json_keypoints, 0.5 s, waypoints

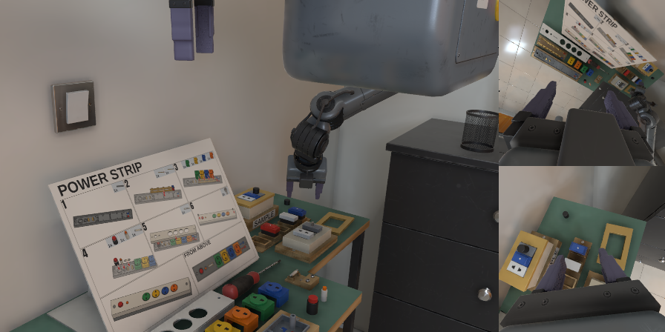R 365 -487 103, 29 -49 -82, -86 -50 0, 62. L 323 -7 490, -2 -4 -100, 39 -92 3, 94. Base. Camera -194 589 549, 54 -79 -30, -82 -57 4
{"right": {"points": [329.9, -428.3, 201.6, 399.9, -466.5, 103.0, 329.1, -507.9, 102.8]}, "left": {"points": [325.0, -1.4, 609.5, 345.2, -59.2, 491.6, 300.3, 45.5, 487.7]}, "base": [0.0, 0.0, 0.000]}

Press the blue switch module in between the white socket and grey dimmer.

{"right": {"points": [382.0, -444.0, 190.1, 429.5, -508.6, 91.8, 347.8, -516.2, 91.6]}, "left": {"points": [325.1, -1.3, 609.4, 345.3, -59.1, 491.5, 300.4, 45.7, 487.6]}}
